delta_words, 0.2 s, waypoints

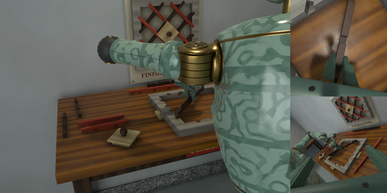R 717 156 928, -93 15 34, 37 39 84, 110. L 175 431 999, 15 95 27, 88 0 -47, 13. Base. Camera 484, -2 38 92, 100 5 0

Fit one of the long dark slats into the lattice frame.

R right 0 tipaway 0 L right 2 down 8 away 9 tipaway 0 close 13 B500500500
